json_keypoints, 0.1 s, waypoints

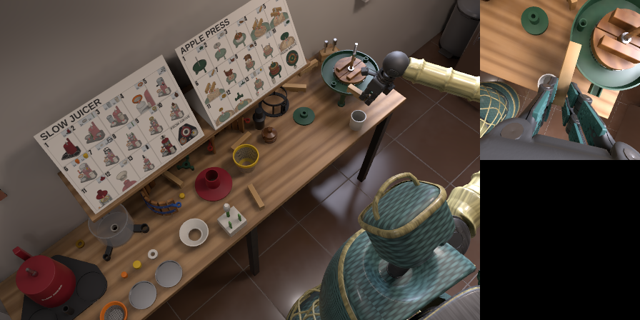R 642 -469 932, 24 7 -97, 26 -97 -1, 19. Base. Camera -47 446 2323, 45 -22 -87, -52 -85 -5
{"arm": {"points": [612.9, -477.4, 1047.7, 636.7, -449.9, 931.7, 646.8, -487.7, 931.4]}, "base": [0.0, 0.0, 0.000]}

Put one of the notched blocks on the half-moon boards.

{"arm": {"points": [631.5, -547.5, 1056.0, 658.5, -528.0, 940.0, 664.1, -553.9, 940.0]}, "base": [-0.6, 0.0, 0.000]}
